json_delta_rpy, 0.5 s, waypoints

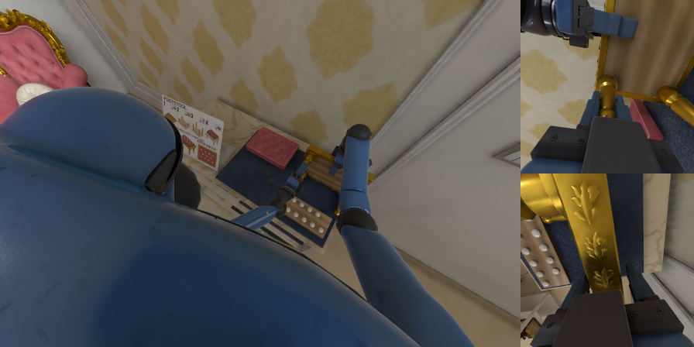R 634 -27 183, 1 0 -100, 100 0 1, 66. L 535 92 200, 100 0 1, 1 1 -100, 28. Base. Camera 96 16 879, 39 29 -87, 57 -82 -1

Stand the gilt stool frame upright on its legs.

{"right": {"position": {"x": 0.9, "y": 0.3, "z": -10.4}, "rotation": {"roll": -0.1, "pitch": -0.3, "yaw": 0.0}, "grip": 0.29}, "left": {"position": {"x": 1.5, "y": -0.8, "z": -0.2}, "rotation": {"roll": 0.3, "pitch": -0.2, "yaw": 0.0}, "grip": 0.00}, "base": {"forward": 0.0, "left": 0.1, "turn_left": 0.0}}
